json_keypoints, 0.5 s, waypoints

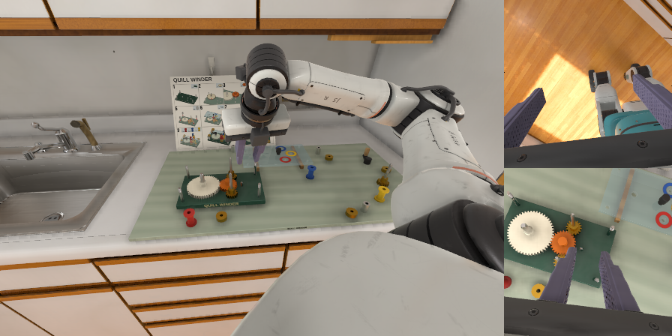R 421 -421 153, 39 -28 -88, -59 -81 0, 34. L 319 192 244, 0 0 -100, 0 -100 0, 128. Base. Head -51 35. Camera 125 -69 439, 51 -64 -57, -78 -62 0
{"right": {"points": [373.7, -386.7, 257.5, 436.7, -398.8, 152.6, 404.8, -442.5, 152.4]}, "left": {"points": [319.4, 192.4, 363.7, 319.2, 118.2, 243.8, 319.2, 266.2, 243.6]}, "base": [0.0, 0.0, 0.000], "head": [-0.897, 0.610]}

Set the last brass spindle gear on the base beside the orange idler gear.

{"right": {"points": [261.8, -523.1, 242.5, 318.5, -555.8, 138.3, 274.6, -587.5, 138.5]}, "left": {"points": [319.2, 192.1, 363.8, 319.2, 118.0, 243.9, 319.1, 266.0, 243.7]}}
